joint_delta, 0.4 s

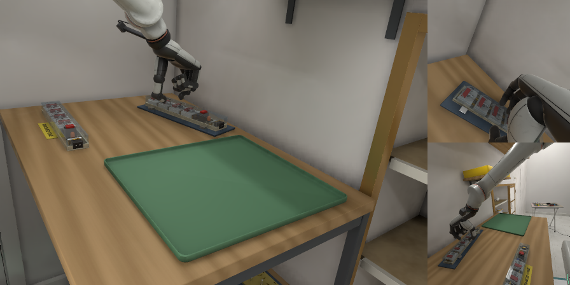R joints -15 19 104 -3 23 -10, 679 191 55, -2 0 -100, 96 28 -2, 32, tips 22 29 160, 23 103 161, 8 62 105, -14 57 93, -30 56 84. Torso joints 404. Camera 207 -762 365, 51 77 -38, 85 -53 8

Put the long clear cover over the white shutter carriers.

R558357639589514364501t500500500i500500500m500500500r500500500l500500501
